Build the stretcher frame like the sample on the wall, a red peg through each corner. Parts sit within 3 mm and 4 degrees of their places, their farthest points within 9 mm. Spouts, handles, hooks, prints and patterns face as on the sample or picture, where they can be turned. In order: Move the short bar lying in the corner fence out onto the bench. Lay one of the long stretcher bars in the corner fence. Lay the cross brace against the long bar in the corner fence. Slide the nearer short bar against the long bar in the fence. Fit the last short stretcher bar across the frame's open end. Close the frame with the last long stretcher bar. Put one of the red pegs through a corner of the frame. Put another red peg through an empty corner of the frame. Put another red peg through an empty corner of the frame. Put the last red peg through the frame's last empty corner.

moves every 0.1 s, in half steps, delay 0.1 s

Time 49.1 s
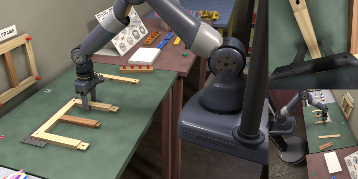C528 R444648505501600500463501407053e500530488

R504456501
R505442506
R512444524499502502500
R528464556
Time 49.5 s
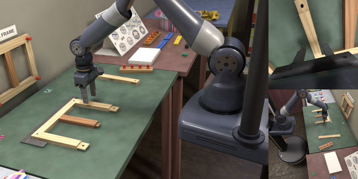C528 R444639506501600500463501407053e504525487

R546484586500504500500
R553494604
R556500609500504500500
R558502613500506500500
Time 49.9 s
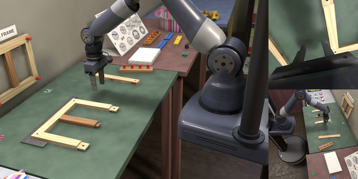C528 R453635526500600500461500408053e510522495

R557502612
R555500608503504500500
R552500601503504500500
R542500581500504500500
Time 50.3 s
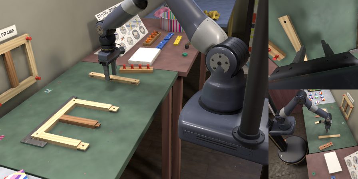C528 R465636550500600500458500409053e516524508

R532500564
R522498544
R513500522503502500500
R507500508
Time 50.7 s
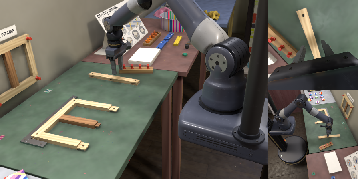C528 R471636563500600500456500410053e519527516

hold
hold
R500514500
R498532499
R501542498
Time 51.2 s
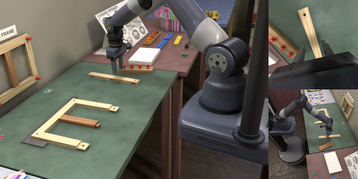C528 R471638563500600501456501410053e519528516

R501542498
R503534500
R501526498
R501512498
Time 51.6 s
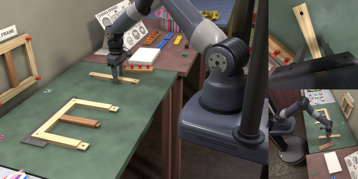C528 R471647563501600501456501410053e517533519

hold
hold
R503498500499500502460
R503498500499500502460
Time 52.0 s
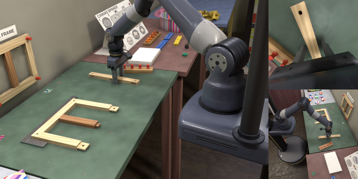C528 R471648563501600501456501410053e516534519

R503498500500500500460
R501498498500500500461
hold
hold
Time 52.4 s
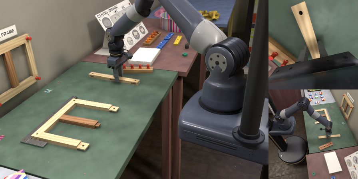C528 R471648563500600500456500410031e516534519

R502496501
R502482501
R501462498
R501446496
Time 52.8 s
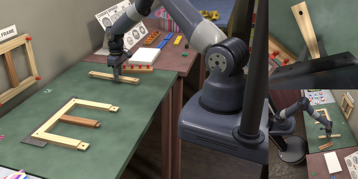C528 R471646563500600500456500410031e517533519

R501440488500504500500
R499456457500516500500
R495474422500530500500
R491486394500540500500
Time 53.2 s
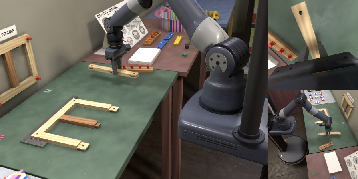C528 R471636557500600500448500415031e519526514

R493492381500546500500
R493496375500548500500
R493498378499548502500
R493498381497548500500
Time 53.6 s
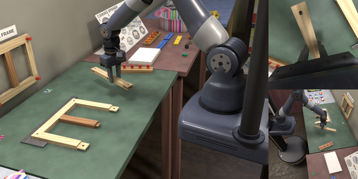C528 R469635531500600501422501437031e519517501

R492498380497548500500
R492498380499548502500
R493498378500550500500
R493500378498550499500
